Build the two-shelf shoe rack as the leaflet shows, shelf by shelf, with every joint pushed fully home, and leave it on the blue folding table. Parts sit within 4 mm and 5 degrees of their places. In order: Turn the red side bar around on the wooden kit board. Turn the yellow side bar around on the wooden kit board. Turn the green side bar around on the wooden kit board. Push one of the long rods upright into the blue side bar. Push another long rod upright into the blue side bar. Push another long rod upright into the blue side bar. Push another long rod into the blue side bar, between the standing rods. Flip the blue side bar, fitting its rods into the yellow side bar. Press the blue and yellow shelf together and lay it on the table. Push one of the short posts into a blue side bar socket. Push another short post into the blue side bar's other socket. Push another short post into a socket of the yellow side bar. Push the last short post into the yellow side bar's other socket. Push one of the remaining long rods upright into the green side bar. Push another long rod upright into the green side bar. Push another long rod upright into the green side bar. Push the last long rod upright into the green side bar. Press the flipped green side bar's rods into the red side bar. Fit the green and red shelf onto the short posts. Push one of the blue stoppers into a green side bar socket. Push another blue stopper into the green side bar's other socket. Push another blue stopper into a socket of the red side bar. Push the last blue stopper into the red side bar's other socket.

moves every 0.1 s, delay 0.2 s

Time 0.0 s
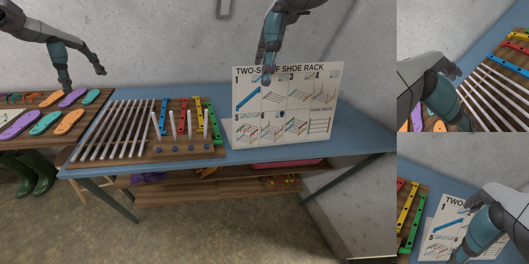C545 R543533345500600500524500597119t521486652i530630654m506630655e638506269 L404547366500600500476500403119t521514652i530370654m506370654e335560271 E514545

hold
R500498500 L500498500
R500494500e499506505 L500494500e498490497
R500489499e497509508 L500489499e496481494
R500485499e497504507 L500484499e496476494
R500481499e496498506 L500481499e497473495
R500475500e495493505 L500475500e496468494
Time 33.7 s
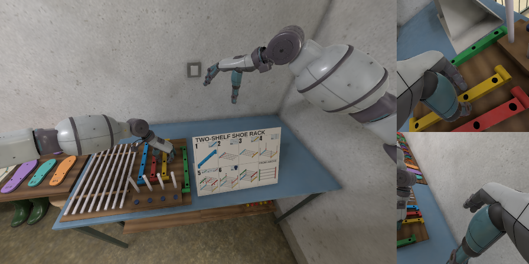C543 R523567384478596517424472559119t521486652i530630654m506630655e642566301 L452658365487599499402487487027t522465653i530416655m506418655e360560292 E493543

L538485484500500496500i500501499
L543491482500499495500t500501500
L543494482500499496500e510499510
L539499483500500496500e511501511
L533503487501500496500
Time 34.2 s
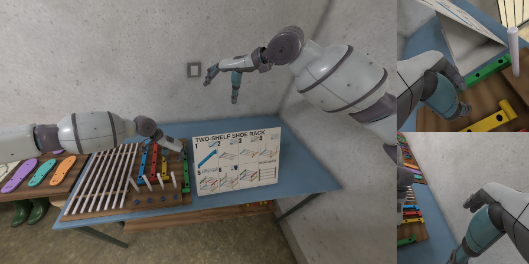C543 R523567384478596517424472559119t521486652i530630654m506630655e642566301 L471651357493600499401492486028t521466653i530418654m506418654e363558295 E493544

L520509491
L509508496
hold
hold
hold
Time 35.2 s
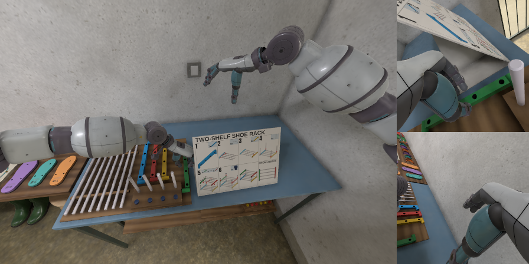C543 R523567384478596517424472559119t521486652i530630654m506630655e642566301 L481653353496600500401496486028t521466653i530418654m506418654e366561298 E493543

L501514497500501499500
L501515497
L500514499
L500513500
L500510500
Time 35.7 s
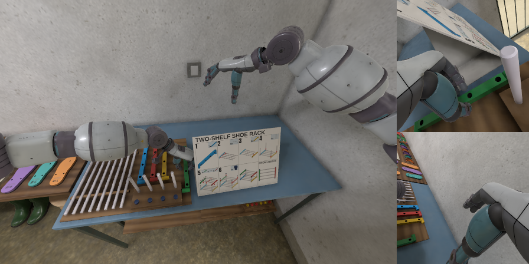C543 R523567384478596517424472559119t521486652i530630654m506630655e642566301 L482660352497600500401497487028t521466653i530418654m506418654e367565298 E493543

L501506500
L500502500
L500501499
Lt500499500i500501500m500501500
Lt500496500i500504500m500505500
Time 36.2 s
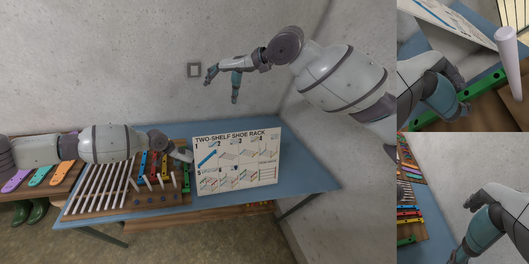C543 R523566384478596517424472559119t521486652i530630654m506630655e642566301 L481663352497600500401497487028t521466653i530418654m506418654e368567298 E493543

hold
Lt500496500i500504500m500505500
Lt500497500i500504500m500505500
Lt500501500i500504500m501500500
Li501500500m500501500
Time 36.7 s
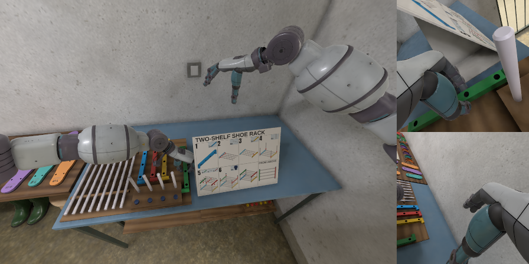C543 R523567384478596517424472559119t521486652i530630654m506630655e642566301 L482663352497600500401497487020t522463653i530422655m506423655e368567298 E493543

Lt500494499i500502499m500502499
Lt501488497i500505498m500504498
Lt501485496i499508498m500505498
hold
Li500508498
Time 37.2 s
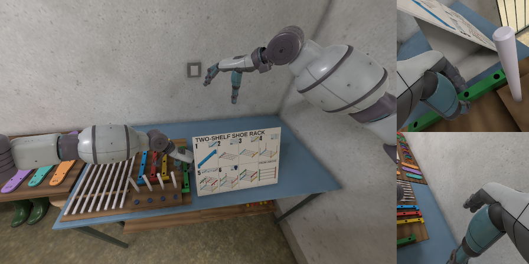C543 R523567384478596517424472559119t521486652i530630654m506630655e642566301 L482663352497600500401497487018t522462653i530423654m506424654e368567298 E493543

Lm500505498
hold
hold
L500495500
L500489501
L499481503e498487501
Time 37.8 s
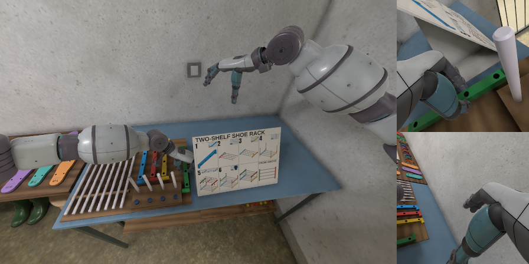C543 R523567384478596517424472559119t521486652i530630654m506630655e642566301 L482662352497600500401497487017t522461653i530424655m505424654e368566298 E493543

L497475506
L490476517
L483484528
L477490539499500500500
L474494544
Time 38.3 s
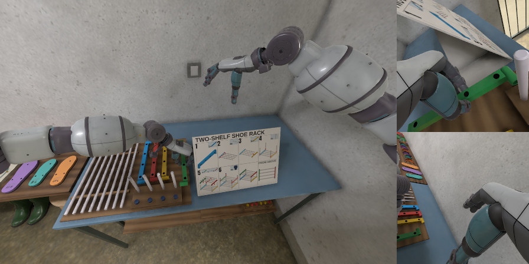C543 R523567384478596517424472559119t521486652i530630654m506630655e642566301 L477652360497600500401497487017t522461653i530424655m505424654e366561298 E493543

L477496540500503501500
L482497531500508501500
L490498520500513500500
L494499511501517500500
L497500506501519501500
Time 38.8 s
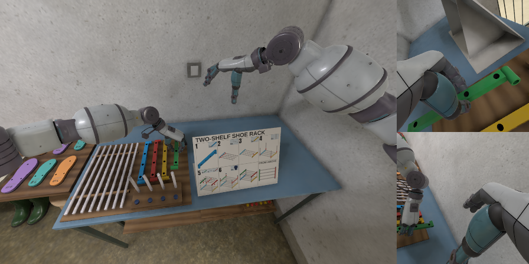C543 R523567384478596517424472559119t521486652i530630654m506630655e642566301 L467649378497600499400497498017t522461653i530424655m505424654e371564301 E493543

L497500506500519501500
L497500505500519500500
L497500505500518500500
L499500503500511501500
L500501501500504501500
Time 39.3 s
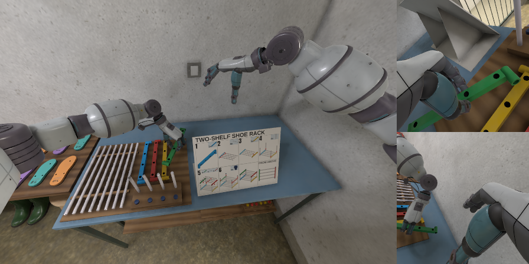C543 R523567384478596517424472559119t521486652i530630654m506630655e642566301 L465649381498600501406497533017t522461653i530424655m505424654e379567307 E493543

L500500499
hold
hold
hold
L499500503500508500500
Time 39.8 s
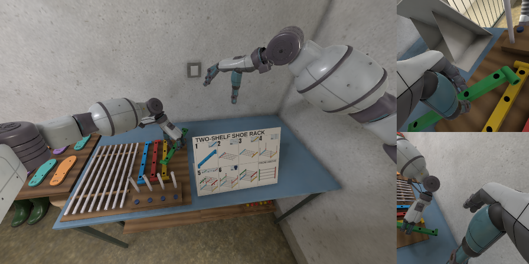C543 R523567384478596517424472559119t521486652i530630654m506630655e642566301 L465649381497600501407497536017t522461653i530424655m505424654e380567308 E493543

L498500505500516500500
L498500505500519500500
L498500504500519501500
L498500503500519501500i499509497
L499499502500520500500
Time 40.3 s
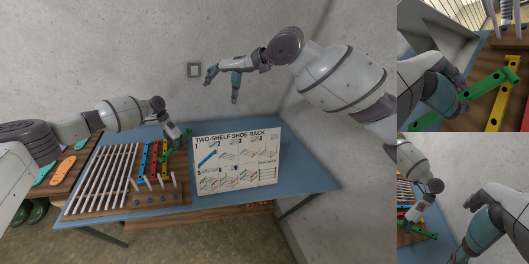C543 R523567384478596517424472559119t521486652i530630654m506630655e642566301 L464650383497600502419497559017t522461653i530424655m505424654e387567312 E493543

L500500501500520500500
L500500500500519501500
L500500500500519501500e518494511
L500499500500520501500
L500499500500519501500
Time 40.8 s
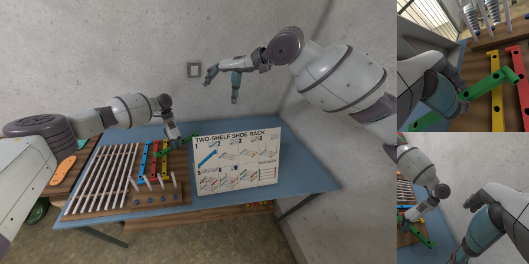C543 R523567384478596517424472559119t521486652i530630654m506630655e642566301 L463650383499600503446497584017t521461653i529424654m505424654e396566318 E493543

L500500500500519501500
L500499501500519500500
L500500500500519500500
L501500500500520501500
L501500500500520501500
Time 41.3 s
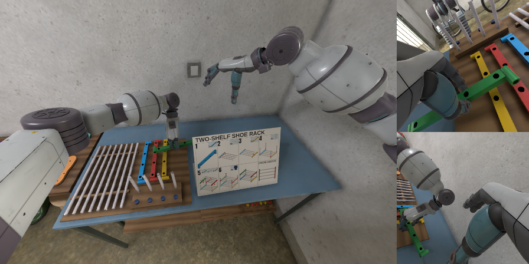C543 R523567384478596517424472559119t521486652i530630654m506630655e642566301 L463650383500600503480497598017t521461653i529424654m505424654e404565322 E493543

L500499500500519501500
L500500499500519500500
L500500500500519500500
L499500500500519501500
L500500500500519501500
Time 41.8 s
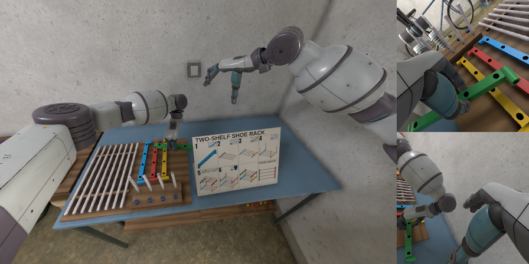C543 R523567384478596517424472559119t521486652i530630654m506630655e642566301 L464650383501600503517496599017t521461653i529424654m505424654e409562324 E493543

L501499500500519500500e505490504
L500500500500519500500e506482505
L499500500500519500500e506481505
L500499500500520500500
L500501500500520500500
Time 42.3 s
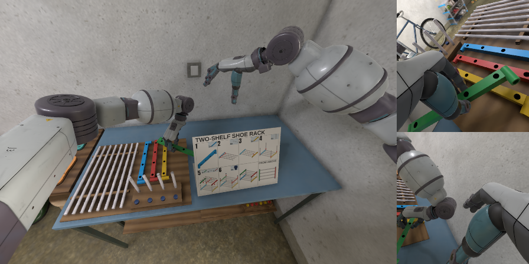C543 R523567384478596517424472559119t521486652i530630654m506630655e642566301 L463649383502600503551496586017t521461653i529424654m505424654e413555326 E493543

L500502500500519500500
L500502500500519500500t500488497
L500503500500519500500
L500502500500519500500
L500503500500519500500
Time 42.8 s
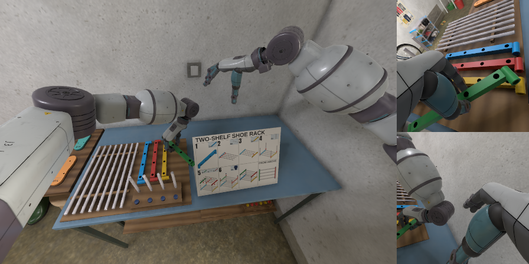C543 R523567384478596517424472559119t521486652i530630654m506630655e642566301 L464651383503600502579496562017t521461653i529424654m505424654e413552327 E493543

L500503500500519500500
L500503499500519500500
L500503500501519500500
L500505500501518500500
L500508500500515500500
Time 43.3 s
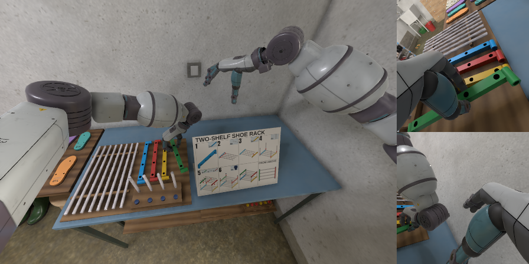C543 R523567384478596517424472559119t521486652i530630654m506630655e642566301 L464652383503600501595497530017t521462653i529424654m505424654e411549326 E493543

L500515499500510500500
L500520500501505500500e503506501
L500520500501502500500
L500515500
L500509500
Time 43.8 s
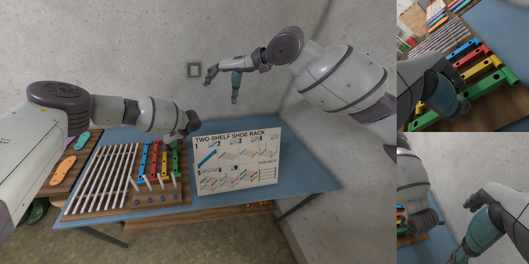C543 R523567384478596517424472559119t521486652i530630654m506630655e642566301 L464660383503600501599497513017t521462653i529424654m505424654e412550326 E493543

L500505500500500500500t501491498i500506498m501504499
L500502500t500497499i500502499m500501499
Lt500501500i500499500m500499500
hold
Li500499500m500499500
Lt500501500i500499500m500498500
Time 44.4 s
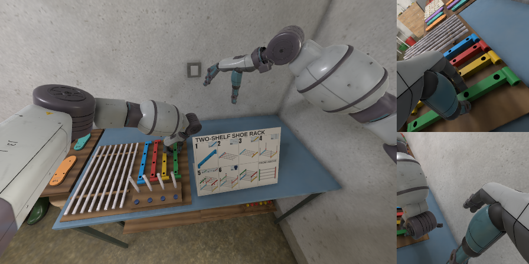C543 R523566384478596517424472559119t521486652i530630654m506630655e642566301 L464663383503600501599497513020t521463653i529423654m506423654e412552326 E493543

Lt500502500i500497500m500497500
Lt500503500
Lt500502500
Lt501500500i500499500m500498500
Lt500499500
hold
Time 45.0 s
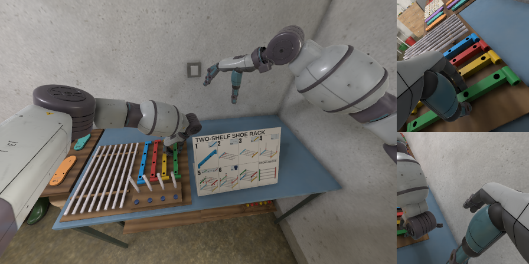C543 R523566384478596517424472559119t521486652i530630654m506630655e642566301 L464663383503600501599497513026t521466653i529420654m505420654e412552326 E493543

hold
L500493500
L500484500500499500500
L497476499500496500500i500499500
L494474497500493500500
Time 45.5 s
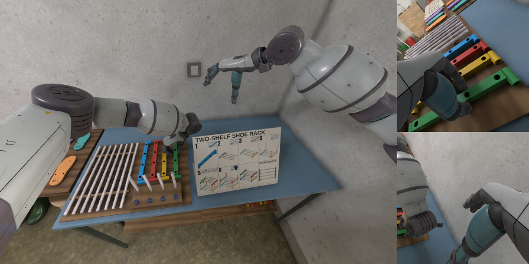C543 R523566384478596517424472559119t521486652i530630654m506630655e642566301 L464660383503600501599497513026t521465653i529420654m505418654e412550326 E493543

L490478495500488500500t500501500
L487486493499484500500
L485490493499482500500
L485491493500481500500
L485491493500481500500t501500500
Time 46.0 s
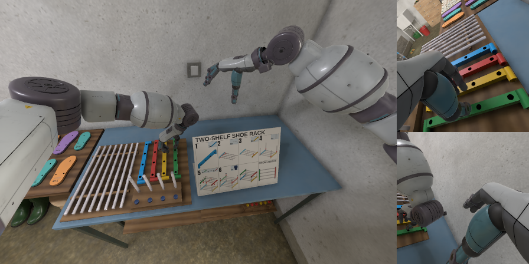C543 R523567384478596517424472559119t521486652i530630654m506630655e642566301 L458650380503600502593496536027t521466653i529419654m505418654e405547325 E493543

L485492492499481500500
L485491492499481500500
L486491492499481500500
L485492492500481500500
L485492492500481500500e486497493
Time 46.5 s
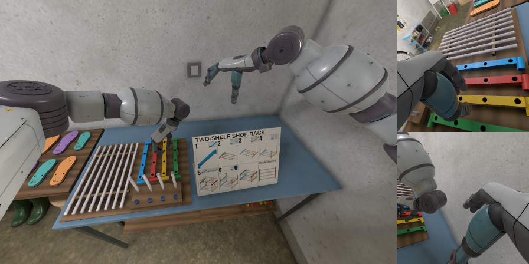C543 R523566384478596517424472559119t521486652i530630654m506630655e642566301 L450645376502600503574496567027t521466653i529419654m505418654e398547321 E493543

L485492492499481500500
L486491493499481500500
L486495493499481500500
L487495493500481500500
L487497493500481500500
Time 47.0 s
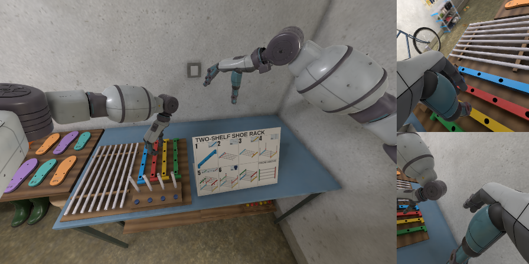C543 R523567384478596517424472559119t521486652i530630654m506630655e642566301 L442641372501600504545496589027t521466653i529419654m505418654e389547317 E493543

L487498493499482500500
L487498494499481500500
L488497494500481500500
L487497493500481500500
R499500500 L487497493500481499500
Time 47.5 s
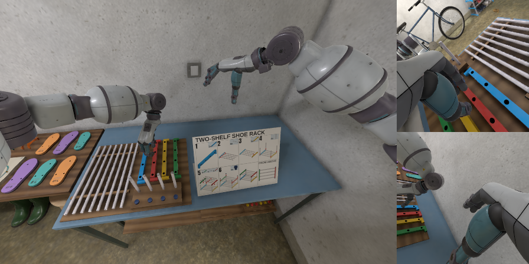C543 R523567384478596517424472559119t521486652i530630654m506630655e642566301 L435639368499600504511497599027t521466653i529419654m505418654e380548311 E493543

R495500498 L487498494500481499500
R492500498 L488498494500483500500e484498487
R494500499 L493499496500489500500e490497492
hold
R501501500 L500501500
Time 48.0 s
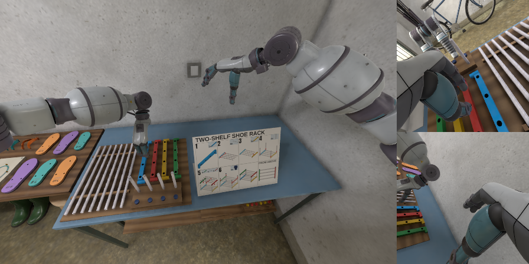C543 R521567384478596517424472559119t521486652i530630654m506630655e641566302 L429638365498600504480496598027t521466653i529419654m505418654e372548305 E493543

hold
hold
hold
R481499495 L494499497500492500500
R462499491e480502521 L489498494500484500500
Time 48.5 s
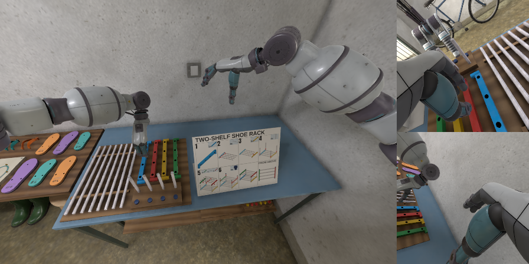C543 R521567383478596517424472559119t521486652i530630654m506630655e641566302 L429638365499600503480496598027t521466653i529419654m505418654e372548305 E493543

R449499488e472502528 L485498493500481499500
R445499487e467503530 L485499493500481499500
R444499487e463504530 L487498493500481499500
R446498487 L489499493500481500500t500499500m500501500
R447499487 L491501492500481500500t500495500i500504500m500505500
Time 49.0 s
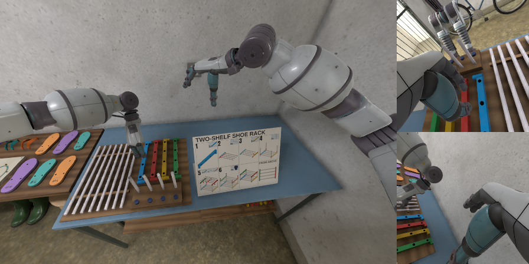C543 R496566377478596517424472559119t521486652i530630654m506630655e626567316 L423637361498600503449496586027t521466653i529419654m505418654e362548296 E493543

R447499487 L491504491499481499500
R446499487500499500500 L490505491500481499500m500505500
R446499488e455499523 L490505491500481499500t500496500i500504500m500504500
R448499488e456497520 L491505491500482499500t500499500i501500500m501500500
R452498488e458498517 L491505491500482499500t500495498i500503499m500502499
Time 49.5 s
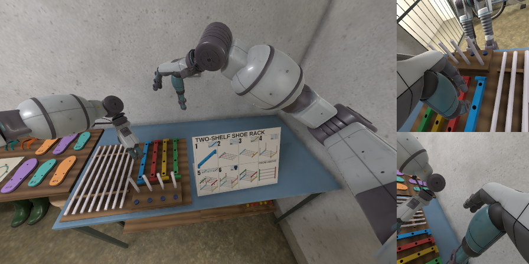C543 R466566371479596517423473558119t521486652i530630654m506630655e602568331 L417639357497600501422497562017t522461653i529423654m505424654e352549284 E493543

R465499491500500501500 L491505491500481499500t500499500i500501500m500501500
R478500495 L491505491500481499500t500498500
R490500497 L492504491500481499500t500494499i500504499m500502499
L492504491501481499500t500501500i500500501m500500501e485497474
L491505491501481499500t500501500i501500500m500501500
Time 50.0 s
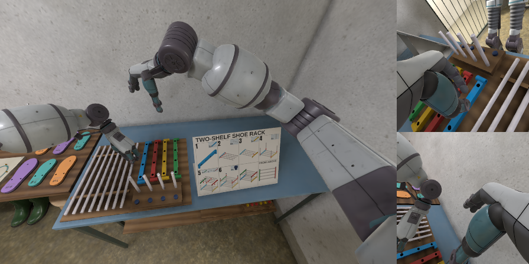C543 R449565367478596517424472558119t521486652i530630654m506630655e587568337 L413642352498600500405498531011t522457653i530425654m506426654e344550272 E493543

L491504491500481499500t500497500i500502500m500502500
L491505491500482499500t500501501i500501500m500499500
L491508492500483499500m500499500
L493516493500486499500i500498501
L495523495500490499500i500499500
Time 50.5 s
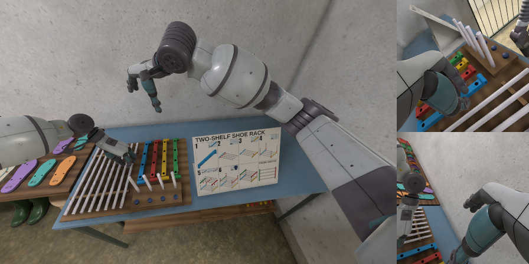C543 R449565367478596517424472558119t521486652i530630654m506630655e587568336 L408644348499600500400499497010t522456653i530427654m506426654e337549258 E493543

L498523498501495499500
L499518500501498500500
L500510500
hold
hold
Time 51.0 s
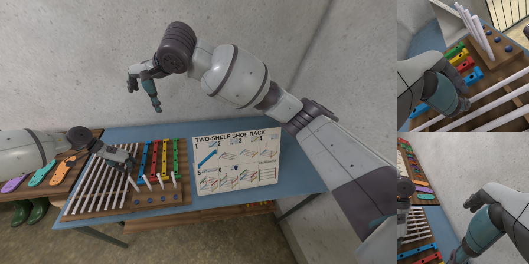C543 R450565367478596517424472558119t521486652i530630654m506630655e587568336 L406654346500600500401500487011t522458653i530426654m506426654e337553256 E493543

hold
hold
Rt522511503i501509497m500504500
Rt559547496i503525488m500520496
Rt574584475i505535478m500538488
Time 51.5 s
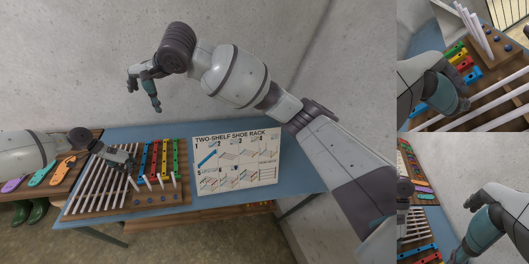C543 R449565367478596517424472558119t525488653i530631653m506631655e587568336 L406654346500600500401500487011t522458653i530426654m506426654e337553256 E493543

Rt549608450i507540469m500548477
Rt498601443i505525478
Rt474565461i503511488m501520485
Ri500500499m501509491
Rt487508497
